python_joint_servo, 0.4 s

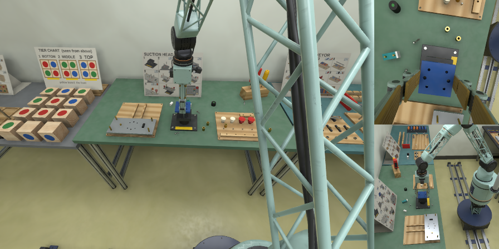R joints -21 34 104 2 42 -71, 734 270 133, 1 2 -100, -100 -1 -1, 83. Torso joints 52. Camera 61 214 674, 69 3 -72, 5 -100 0
arm.servo_j([-0.358, 0.588, 1.809, 0.028, 0.731, -1.242])
arm.gripper.move(0.083)
torso.move(0.052)

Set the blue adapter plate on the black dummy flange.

arm.servo_j([-0.356, 0.601, 1.810, 0.007, 0.732, -1.227])
arm.gripper.move(0.072)
